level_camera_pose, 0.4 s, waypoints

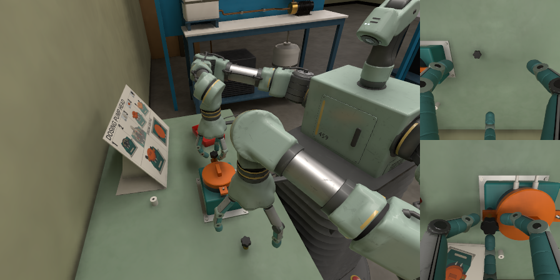R -21 521 613, 0 100 0, -33 0 -94, 38, tips 0 -27 146, 23 13 146, -23 13 147. L 58 460 304, 0 100 0, 66 0 -75, 125, tips 0 71 147, 61 -35 147, -61 -35 147. Base. Camera 669, -4 60 80, 100 7 0
R495630403500600500467500406038t500500500i500500500m500500500 L515615326500600500566500425125t500500500i500500500m500500500 B500500500

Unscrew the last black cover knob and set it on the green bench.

R495630403500600500467500405017t500508500i493496500m508495500 L515615326500600500566500425126
